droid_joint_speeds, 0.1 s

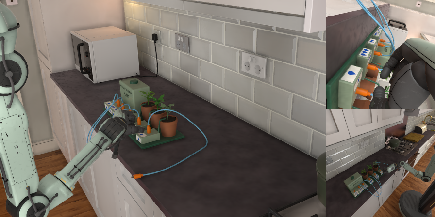R joints 0 -6 123 45 -55 -111, 607 121 91, 92 -2 -40, 7 99 10, 9, tips 22 36 128, 23 76 130, 8 52 89, -13 48 80. Torso joints 672. Base. Camera -238 -924 711, 64 67 -38, 71 -70 -6

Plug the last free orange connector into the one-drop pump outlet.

[0.01, 0.00, 0.02, 0.00, -0.01, 0.00, 0.93, 0.000, 0.000, 0.000, 0.000, 0.000, 0.000, 0.000, 0.000, 0.000, 0.000, 0.000, 0.000, 0.000, 0.000, 0.000, 0.00]
